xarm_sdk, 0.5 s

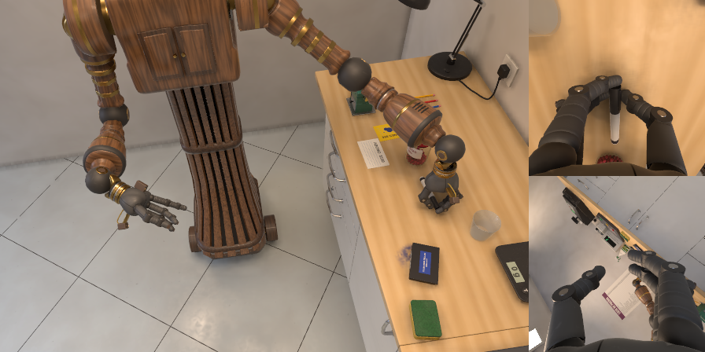R 541 -87 177, 57 78 -25, -64 23 -74, 34, tips 0 -26 145, 23 24 146, 0 25 147, -23 101 131. L 515 697 26, 10 3 -99, -6 -100 -4, 10, tips 0 13 144, 23 -2 145, 0 -15 147, -23 -84 143. Camera 1206 167 1165, -62 2 -79, 12 99 -7
right.set_servo_cartesian([541.3, -87.4, 177.2, -108.9, 38.9, -48.2])
right.set_gripper_position(230)
right.move_thumb(0.0, -26.4, 145.3)
right.move_index(23.0, 24.4, 146.4)
right.move_middle(0.0, 25.4, 147.1)
right.move_ring(-23.0, 100.7, 130.9)
left.set_servo_cartesian([514.8, 697.5, 26.1, -177.9, -5.7, -3.6])
left.set_gripper_position(70)
left.move_thumb(0.0, 12.7, 144.0)
left.move_index(23.0, -2.3, 145.2)
left.move_middle(0.0, -15.4, 147.2)
left.move_ring(-23.0, -84.3, 142.9)

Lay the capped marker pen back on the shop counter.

right.set_servo_cartesian([541.3, -87.5, 177.1, -108.9, 39.0, -48.2])
right.move_thumb(0.0, -26.4, 145.4)
right.move_index(23.0, 24.7, 146.5)
right.move_middle(0.0, 26.3, 146.9)
right.move_ring(-23.0, 103.5, 129.1)
left.set_servo_cartesian([515.8, 697.1, 18.9, -177.8, -5.8, -3.7])
left.set_gripper_position(0)
left.move_thumb(0.0, 4.2, 140.4)
left.move_index(23.0, -0.5, 144.0)
left.move_middle(0.0, -2.0, 141.7)
left.move_ring(-23.0, -88.4, 140.1)
